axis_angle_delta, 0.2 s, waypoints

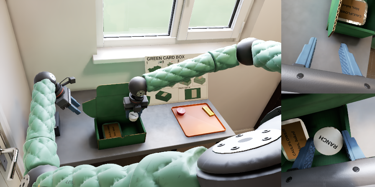R 762 -14 122, 16 -5 -99, -27 -96 0, 51. L 888 230 159, -17 -55 -82, -96 27 2, 44. Base. Camera 60 447 926, 64 -45 -62, -51 -85 9

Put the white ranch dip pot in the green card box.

right position: 1.4 1.2 -0.9; rotation: 0.20 -0.98 0.06 0.2; gripper: 4.9
left position: 0.0 0.0 0.0
base: 0.0 0.0 0.0
